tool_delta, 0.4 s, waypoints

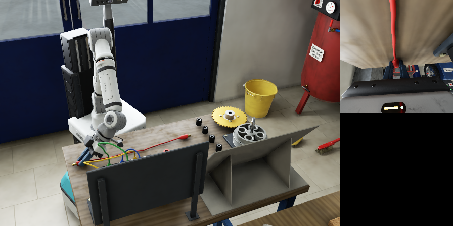R -325 1014 1051, -62 74 -27, 39 0 -92, 15. Base. Camera 1030, 2 59 81, 100 -3 0

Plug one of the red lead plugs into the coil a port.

R488501479500507504485 B501500500
